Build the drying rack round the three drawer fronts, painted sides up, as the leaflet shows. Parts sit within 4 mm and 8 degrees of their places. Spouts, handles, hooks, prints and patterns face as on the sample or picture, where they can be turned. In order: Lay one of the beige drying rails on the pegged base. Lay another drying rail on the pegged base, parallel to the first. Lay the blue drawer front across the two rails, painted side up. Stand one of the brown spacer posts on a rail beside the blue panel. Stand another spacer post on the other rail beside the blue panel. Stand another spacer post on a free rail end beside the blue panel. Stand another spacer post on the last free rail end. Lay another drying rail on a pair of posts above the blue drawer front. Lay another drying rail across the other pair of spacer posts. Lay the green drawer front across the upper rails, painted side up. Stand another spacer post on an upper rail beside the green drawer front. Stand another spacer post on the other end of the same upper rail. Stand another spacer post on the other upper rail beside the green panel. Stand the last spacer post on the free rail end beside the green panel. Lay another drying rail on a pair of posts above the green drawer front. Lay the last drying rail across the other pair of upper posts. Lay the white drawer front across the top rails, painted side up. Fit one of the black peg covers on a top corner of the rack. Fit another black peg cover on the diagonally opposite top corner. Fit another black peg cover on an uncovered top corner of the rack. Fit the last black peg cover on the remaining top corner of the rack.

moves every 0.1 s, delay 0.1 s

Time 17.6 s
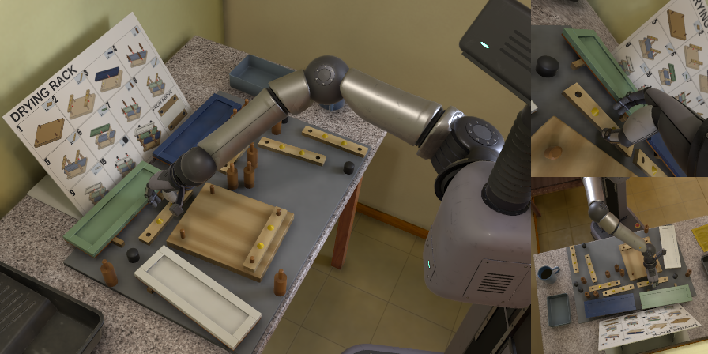C549 R445751445500600500413500549036t513515604i520563605m505564605r492534556e529671456

hold
hold
R501499499
R502499499
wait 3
R501505499
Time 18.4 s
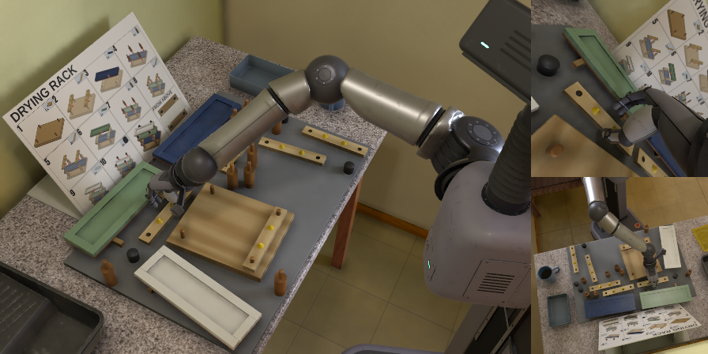C549 R445751445500600500413500549036t513515604i520563605m505564605r492534556e529671456

R501511499
R501516499
R501516499
R501511499
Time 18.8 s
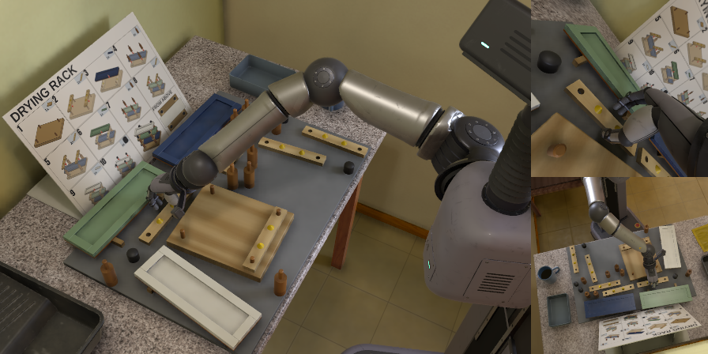C549 R446754445500600500413500549036t513515604i520563605m505564605r492534556e528673456

hold
hold
hold
R500499499
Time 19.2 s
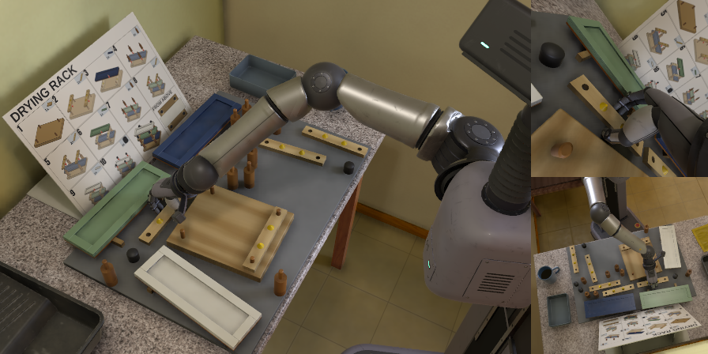C549 R446757445500600500413500549036t513515604i520563605m505564605r492534556e528674455

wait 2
Rt500505500i500495500m500495500
hold
Ri500495500m500495500
Rt500504500i500495500m500495500
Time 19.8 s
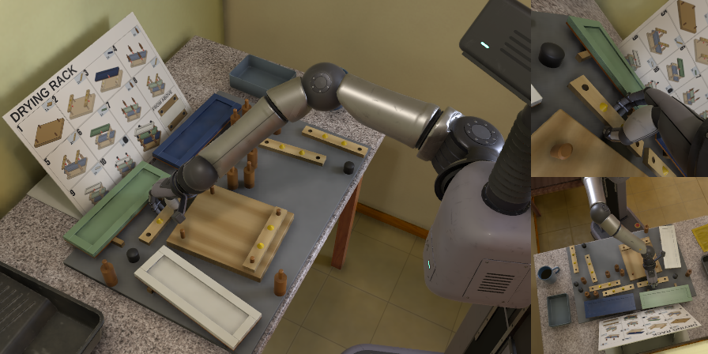C549 R445757445500600500413500549028t513518604i520559605m505559605r492534556e527675455

Ri500495500m500495500
Rt500499500i500499500m500497500
Rt500508498i500496498m500497498r500500499
Rt501518495i499492497m500493496r500500497
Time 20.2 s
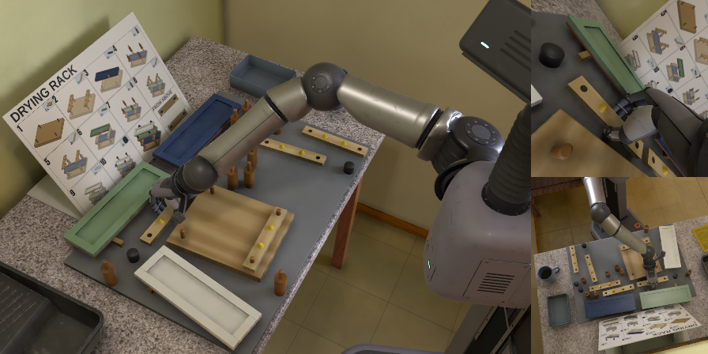C549 R445757445500600500413500549025t513518604i520556606m505556606r492534555e527675455

Rt502525492i499489497m500490496
Rr500500498
R501494499i499489497r500500498
R502486499m499489496r500500498
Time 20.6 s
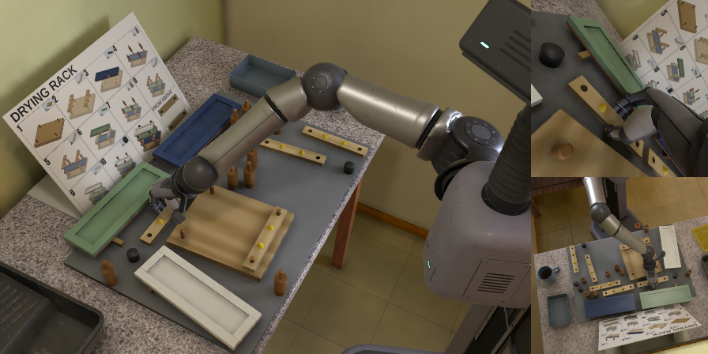C549 R445757445500600500413500549022t513522604i520556605m506556605r492534552e527675455

R508473498500499500500i498488496r500500498
R520461497499498500500
R530457496499496500500r500500498e526468527
R536462495499496501500e529472529
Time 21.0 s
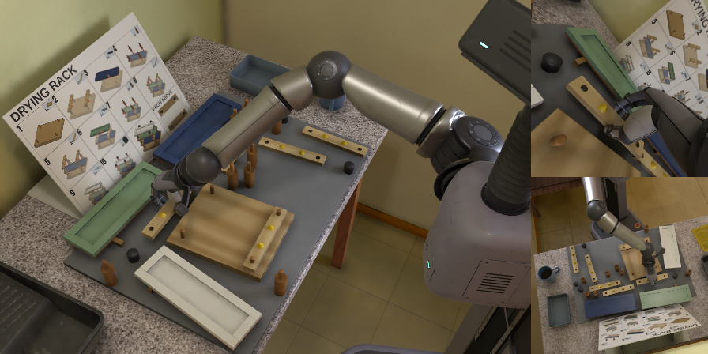C549 R449749444500600500412500548022t513521604i520556605m505556605r492534550e530670457

R537474495499495501500
R536485495499495500500r500501498
R530496496499496500500
R520507497
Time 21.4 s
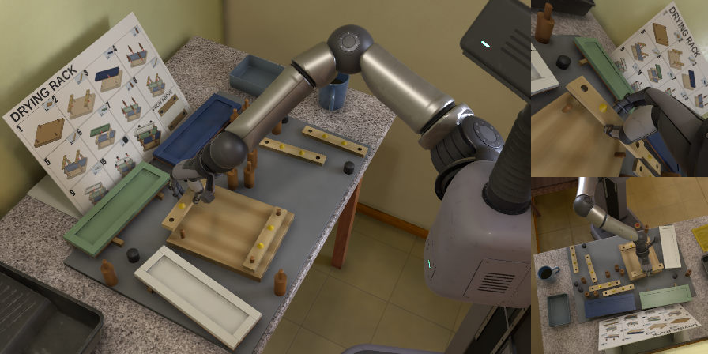C549 R460741443499600499410500543022t513521604i520556605m505556605r492535548e539662466

R510511498
Rt503522493r500501499
hold
R501501499
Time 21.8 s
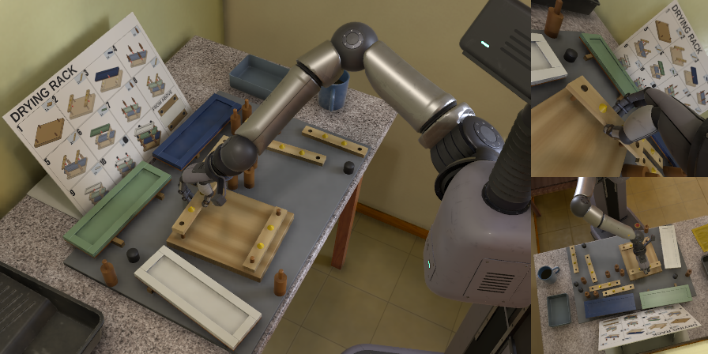C549 R463744443499600498409500542022t513521604i520556605m505556605r492536547e541662469

R501500499
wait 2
R500501499501499499500
R499503499502498499500
R499506499
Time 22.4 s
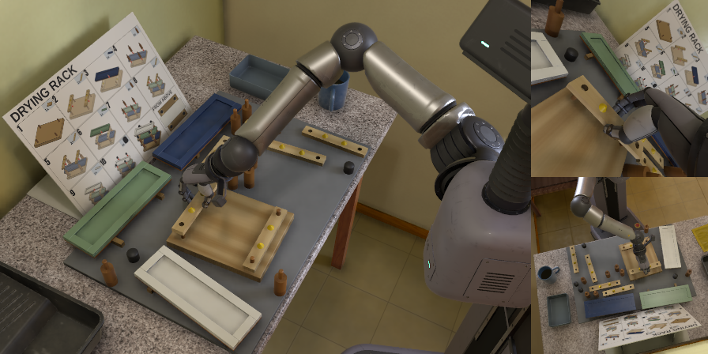C549 R464744443499600498409500542022t513521604i520556605m505556605r492536546e541662469

R499508499
R500510499
R500512499
R501514499
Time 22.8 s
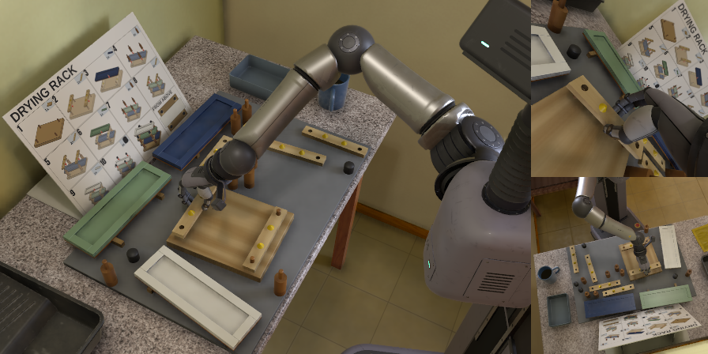C549 R463747443500600500409500540022t513521604i520556605m505556605r492536546e540663468

R501514499
R501511499
R501508499
R500504499
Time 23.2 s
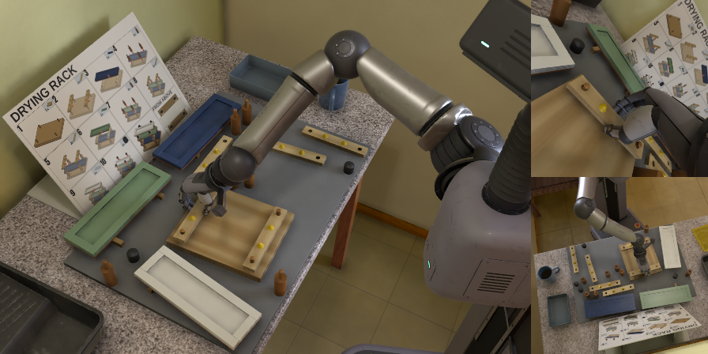C549 R463752443500600500409500540022t513521604i520556605m505556605r492536546e538665467

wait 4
Rt501517495i499491498m500492497
Rt500506499i500497499m500497499
Rt500499500i500501500m500501500
Rt500498500i500502500m500502500
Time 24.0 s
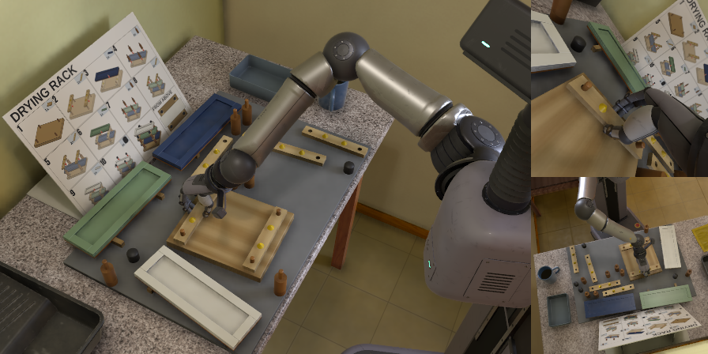C549 R463753443500600500409500540023t513520604i520556605m505556605r492536546e538666467

Rt500497500i500503500m500503500
Rt500496500i500504500m500504500
Rt500489500i500511500m500512500r500499504
Rt500485500i500516500m500516500r500498506
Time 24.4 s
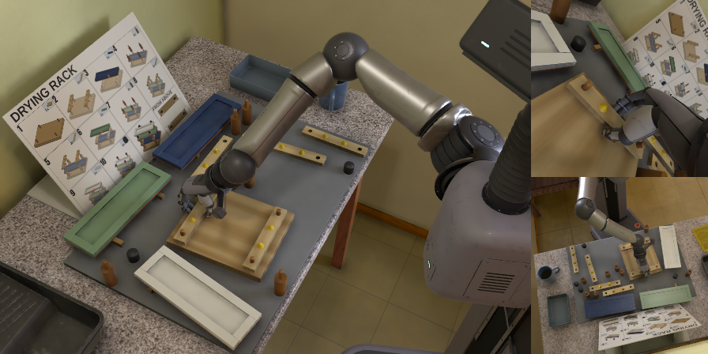C549 R463753443500600500409500541032t513516604i520560605m505560605r492536547e538666467

Rm500513500r500498507
hold
Rt500498500r500500503
Ri500501500
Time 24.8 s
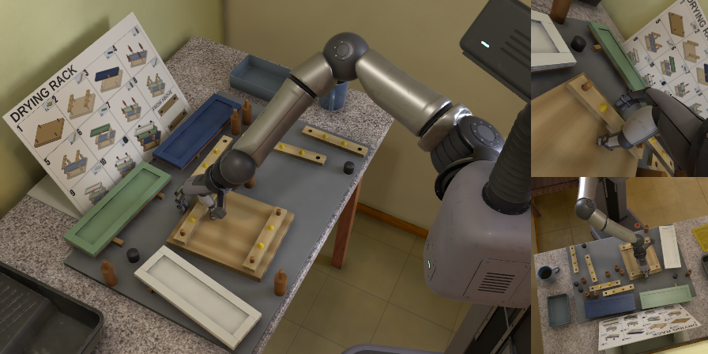C549 R463753443500600500409500540060t513503604i520575605m505575605r492534554e538666467

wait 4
R501497499
R501490499
R501481501
R500470506e511488507
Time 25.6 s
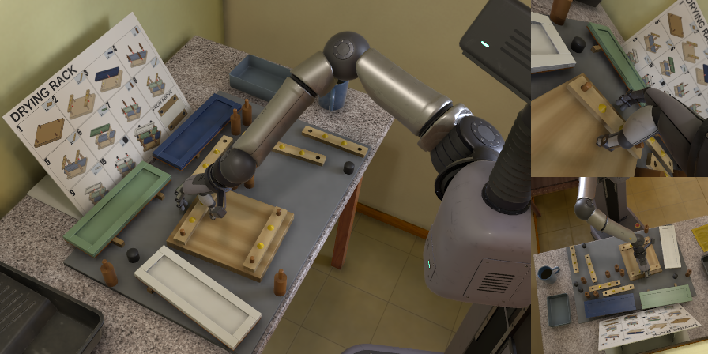C549 R463751443500600500409500540060t513503604i520575605m505575605r492534555e538666467

R500462514500501500500e517485511
R499460530500502500500e522487515
R499464545500503499500e525490518
R498471552500504499500
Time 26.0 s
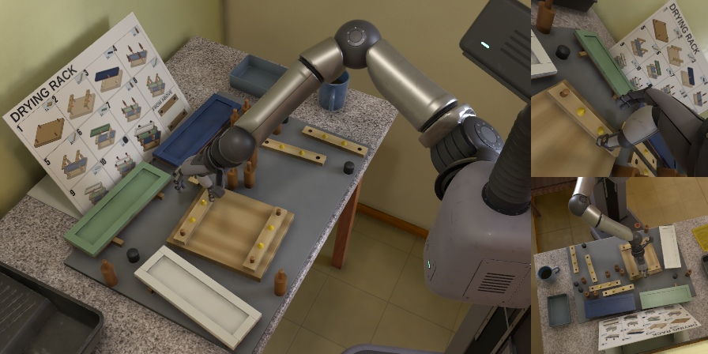C549 R463740449500600500409500542060t513503604i520575605m505575605r492534555e543661470

R498476551500504499500
R498483550500504499500
R498489550500503499500
R499497549500503499500
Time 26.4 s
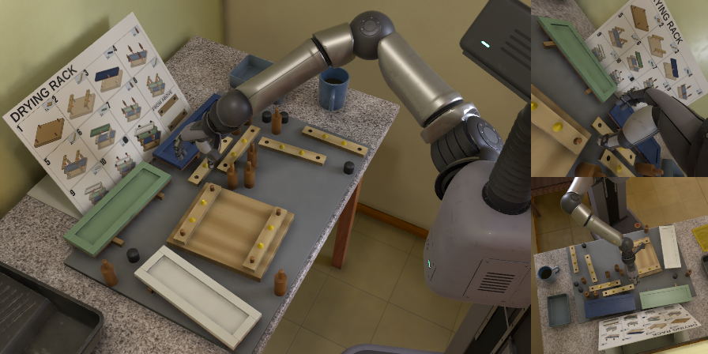C549 R462733466501600499411502546060t513503604i520575605m505575605r492534555e549660475

R499502548500503500500
R498509552500504500500e504515507
R498513558500504499500e500520506
R498516563500505499500
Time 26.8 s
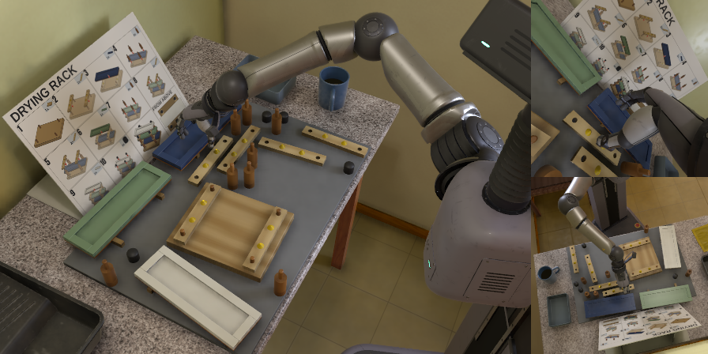C549 R462734482502600499413502549060t513503604i520575605m505575605r492534555e552662477

R498517562500504499500
R499523551500504500500
R499527536
R499529520
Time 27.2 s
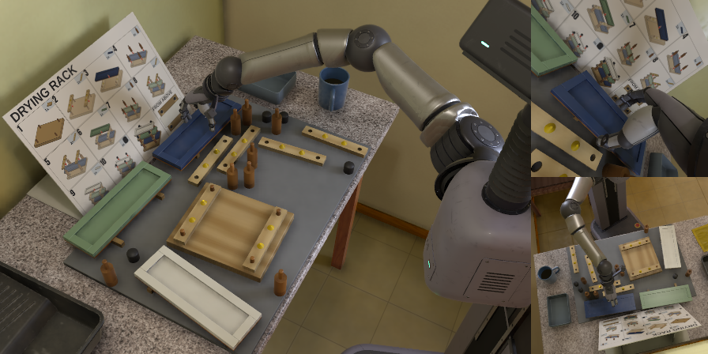C549 R461741501503600498415504553060t513503604i520575605m505575605r492534555e550669478

R500525508
R500516502
hold
hold
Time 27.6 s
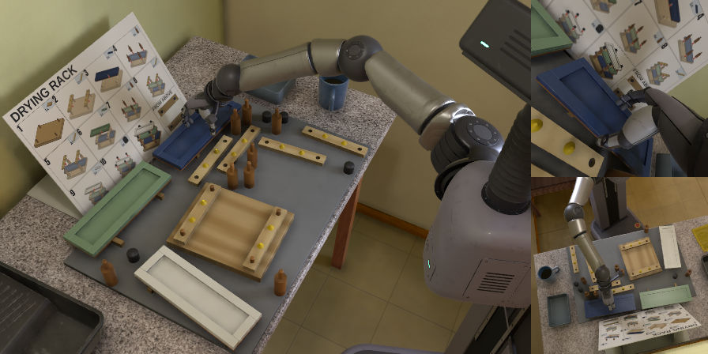C549 R461749504503600498415504553060t513503604i520575605m505575605r492534555e547675477

hold
hold
Ri497499501m498510500
Ri498510498
Ri500510498m499510499
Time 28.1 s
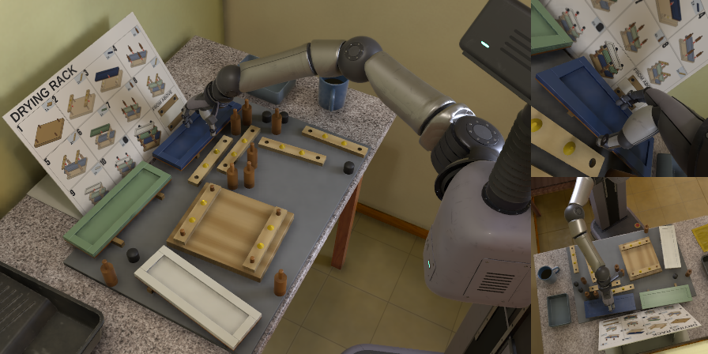C549 R461749505503600498415503553063t513503604i518576606m504581606r492534555e547675477

Ri501510498m500510498
Ri501510497m500510498
Ri501510497m500510498
Ri501510496m500510497
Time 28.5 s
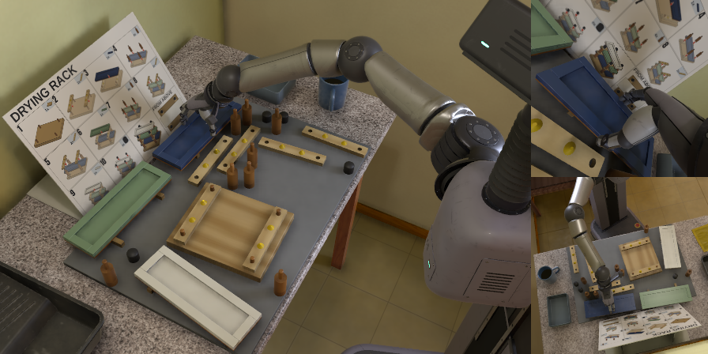C549 R461749504503600498415503553077t513503604i519590602m504594604r492534555e547675477

Ri501510496m500509497
Ri500509495m500507498
Ri500509495m500505499
Ri501509494m500504499
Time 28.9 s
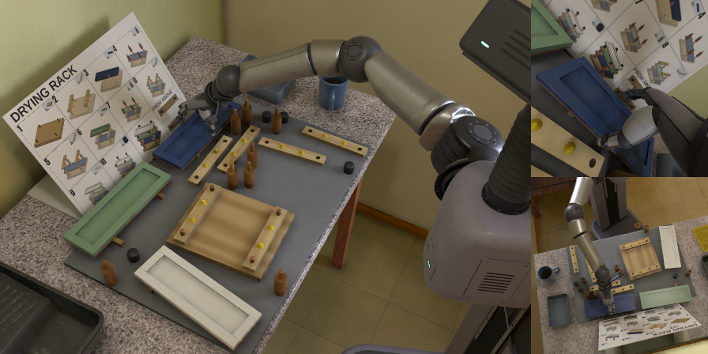C549 R461749504503600498415503553081t513503605i520602597m504604601r492534555e547675477

Rm500504499
Rm500504499
Rm500503499
R501501499m500503499
R501505499m500503499
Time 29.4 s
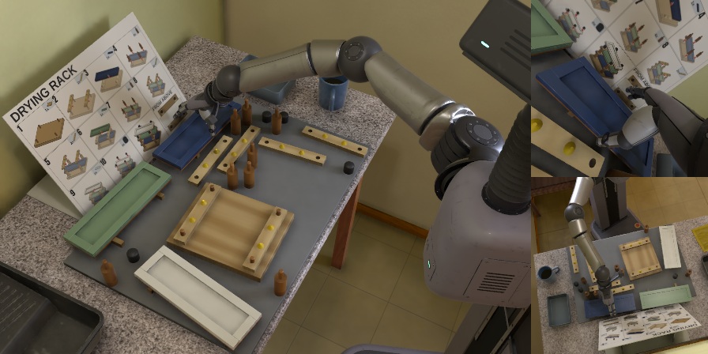C549 R461749504503600498415503553081t513503605i521610592m503610599r492534555e547675477

R500509499m500503499
R500513499
R500514499
R500512499
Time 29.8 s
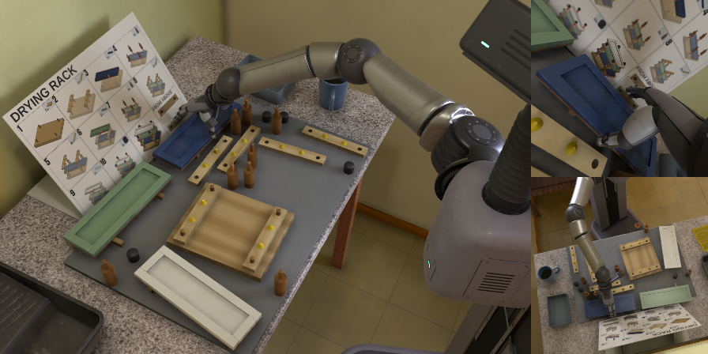C549 R461752504503600498415503553081t513503605i521610592m503613598r492534555e546676476

R500509500
hold
R501502499
R501500499
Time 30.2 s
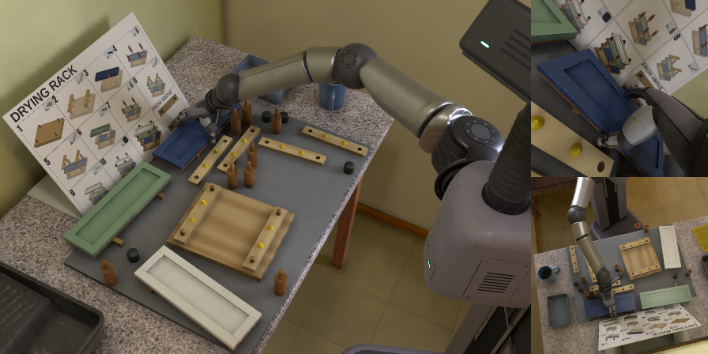C549 R460755505503600498415503553081t513503605i521610592m503614598r492534555e545679475

hold
hold
Ri498497503m500492505
Ri498493505
Ri499493505m499492504
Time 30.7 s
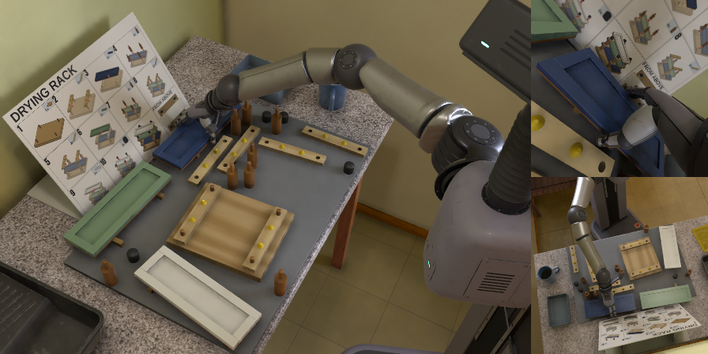C549 R461756505503600498415503553081t513503605i520608593m503610601r492534555e545679475

Ri501492505m499491504
Ri502492505m499491504
Ri503492504m499491503
Ri503492504m499491503
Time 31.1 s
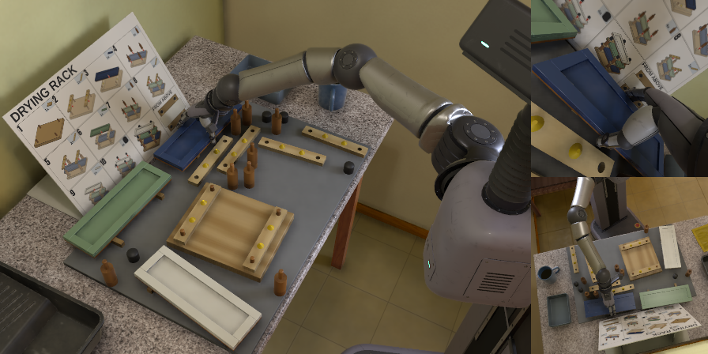C549 R460755505502600498415503553081t513502604i521602598m503600605r492534555e545679475

Ri502492504m499491503
Ri500492503m498491502
Ri499492503m498491502
Ri499494503
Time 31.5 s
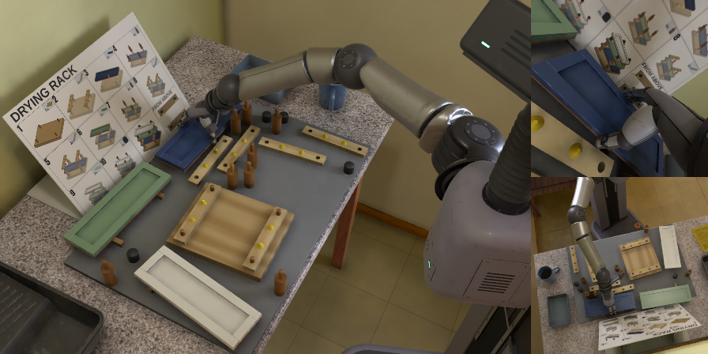C549 R460755505502600498415503553081t513499604i522597600m502596606r492534555e545678475

Rt499505500i500496502
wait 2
R501492499
R501482499
R500466499e510486506
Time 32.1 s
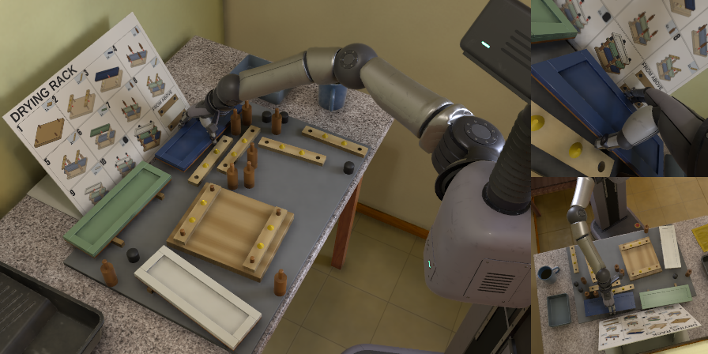C549 R461755505502600498415503553081t513499604i521597600m501595607r492534555e545678475

R500452498
R501446498
R502447496500499500500
R503459493500496500500
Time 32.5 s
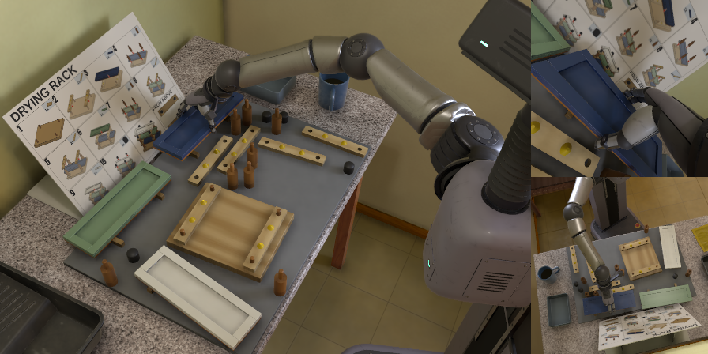C549 R460743505503600498415503553081t513499604i521597600m501595607r492534555e548673477

R504472488500492500500
R508484480500487500500
R510490472500482500500
R512493467501478500500
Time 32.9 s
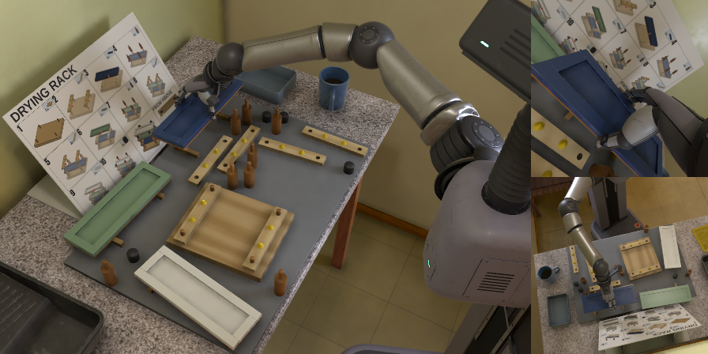C549 R461733502503600498412504547081t513499604i521597600m501595607r492534555e552668479

R513495464501476500500
R514496464500475501500
R514496463500475501500e519506510
R514496463500475501500
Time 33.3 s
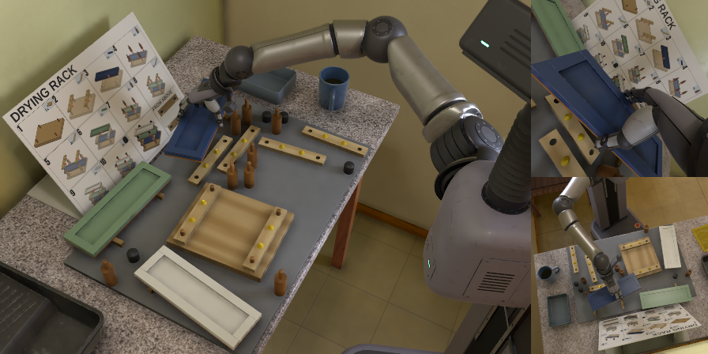C549 R465732491503600500403503523081t513499604i521597600m501595607r492534555e559667482

R514496463500475500500
R514497463500475500500
R514497463500475500500
R513497463500475501500
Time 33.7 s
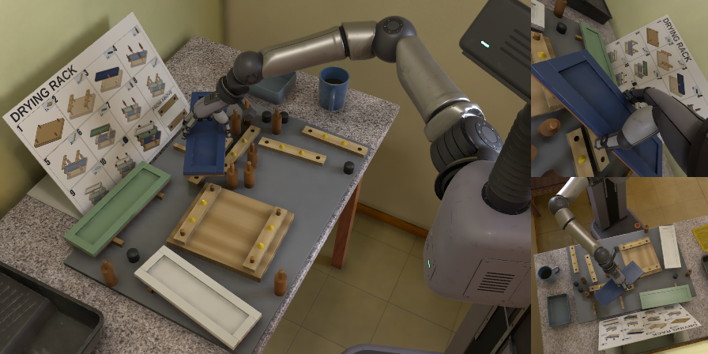C549 R469732480503600500400503496081t513499604i521597600m501595607r492534555e564669485

R513498464499476501500
R513498464499476500500
R514498464500475500500
R514498463500475500500
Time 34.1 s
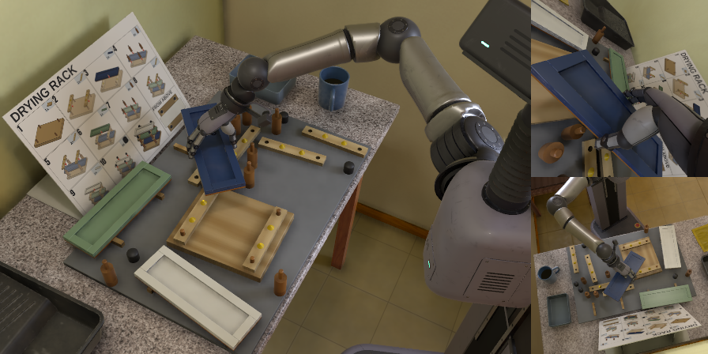C549 R473731468502600500405502469081t513499604i521597600m501595607r492534555e566670486

R514499463500475500500
R513500463499475501500
R514503464499475500500
R513506464500476500500
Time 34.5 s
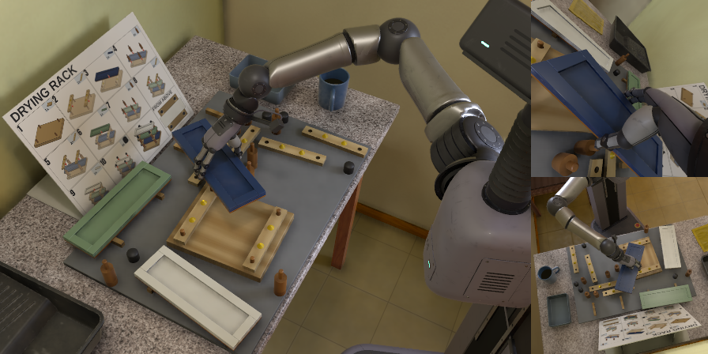C549 R477732457502600501418502444081t513499604i521597600m501595607r492534555e565671486

R513510464500476500500
R513513463500476501500e490507497
R514515464499476500500e487510496
R513517466499477500500
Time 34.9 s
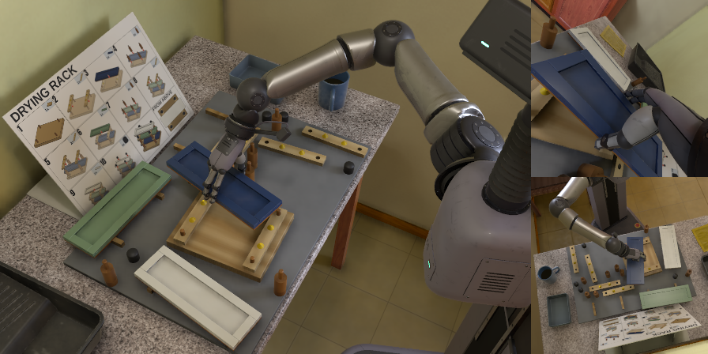C549 R481735445501600501436502423081t513499604i521597600m501595607r492534555e562672485

R511519471499480500500
R508520479500486501500
R505519488
R502513495
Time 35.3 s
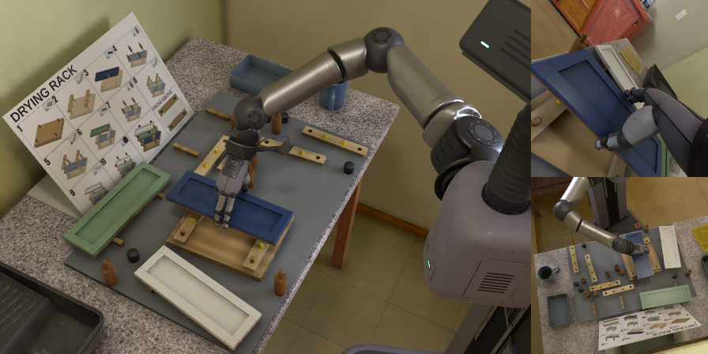C549 R485741436501600501455501411081t513499604i521597600m501595607r492534555e558675483

R501507498500499500500
hold
hold
hold
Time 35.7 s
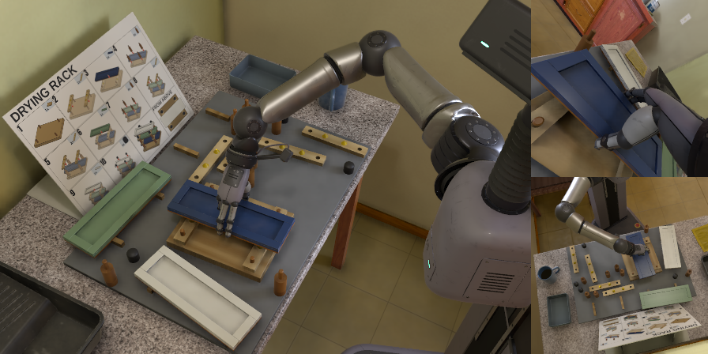C549 R485745435501600501458501409081t513499604i521597600m501595607r492534555e557676483

R501499499501500501500
R502501500
R502505500
R502508500
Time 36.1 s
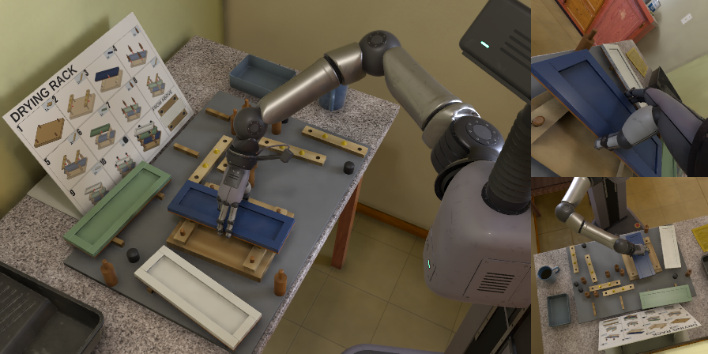C549 R485746435500600502458502409081t513499604i521597600m501595607r492534555e557676483

R501508499500500501500
R500506499
hold
hold
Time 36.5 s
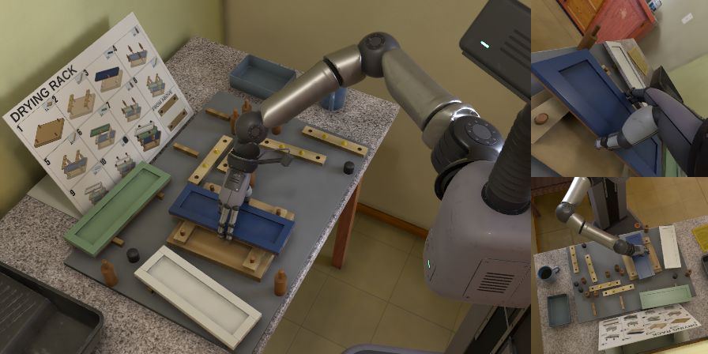C549 R486748435500600501458501409081t513499604i521597600m501595607r492534555e557677483

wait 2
Rt500501500i501503498m500509497
Ri502503498
Ri503503498m500509497
Ri502503498m500508496
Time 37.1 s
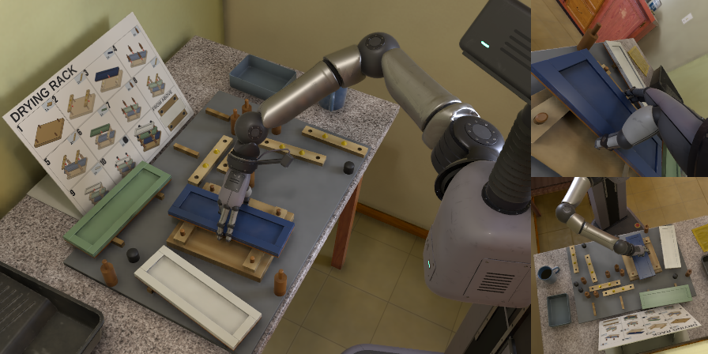C549 R485749435500600501458501409081t513499604i522599599m501601605r492534555e556677483

R501500499t500499500i500504497
Ri499505497m500504498
Ri499506496
Ri499505497m501502499
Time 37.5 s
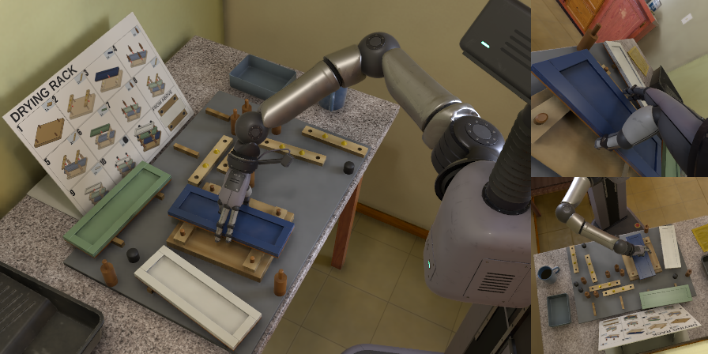C549 R486749435499600501458501409081t513499604i523604596m501609601r492534555e557677483

Ri498503498m502502498
hold
Rt500501500
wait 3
R500496499m501500500
R500491499
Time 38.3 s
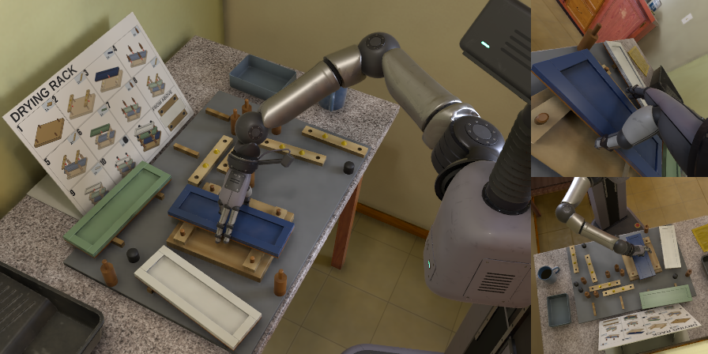C549 R486749435499600501458501409081t513499604i521609593m503612599r492534555e557677483

R500483499
R501477499
R501477499
R501481499
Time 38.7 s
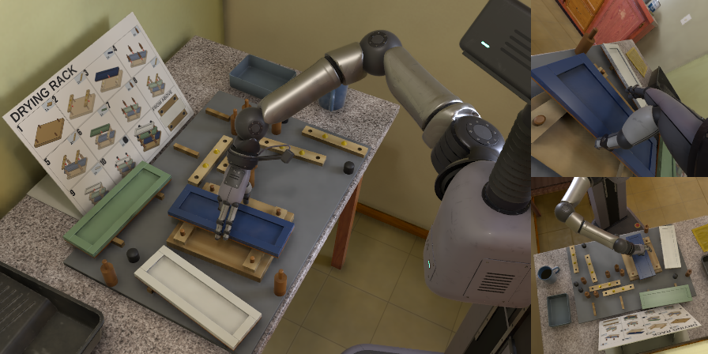C549 R486745435499600501458501409081t513499604i521609593m504612599r492534555e557675483

hold
R500494499
hold
hold
